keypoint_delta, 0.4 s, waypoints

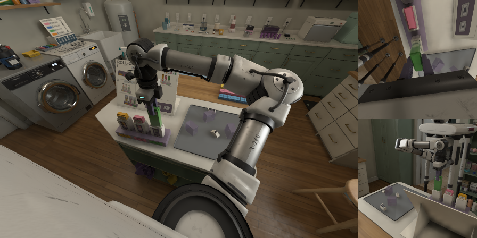R -108 347 371, -1 100 0, 25 1 97, 23. Base. Camera 563, 0 74 68, 100 0 0

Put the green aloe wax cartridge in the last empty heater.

R498544501507500510502499489 B499500500
